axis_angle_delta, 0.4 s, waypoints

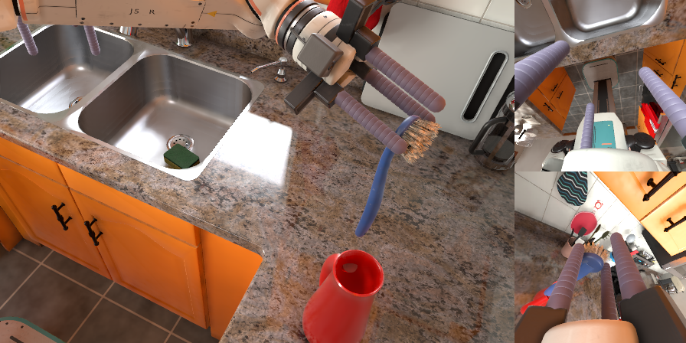R 453 -770 1403, -33 -93 -18, -9 -16 98, 48. L 582 -118 1219, 0 0 -100, 0 -100 0, 116. Camera 78 -745 1705, 59 24 -77, 43 -90 5

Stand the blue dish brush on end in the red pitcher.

right position: -3.3 -0.8 0.2; rotation: -0.35 0.69 0.64 4.7; gripper: 3.4
left position: -0.1 0.0 0.0; rotation: -0.49 -0.87 0.01 0.2
